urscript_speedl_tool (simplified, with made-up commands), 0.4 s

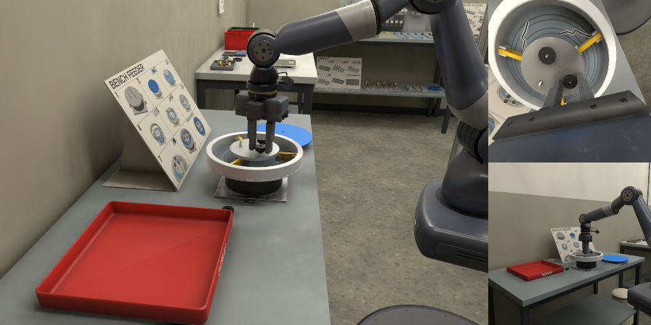R 44 362 865, 0 100 0, 88 0 -47, 31. Camera 479, 1 42 91, 100 -1 0

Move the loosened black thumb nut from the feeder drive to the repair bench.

speedl(in_tool([-0.001, 0.002, -0.001, 0.00, 0.00, -0.55]), a=5)
rq_move(255)
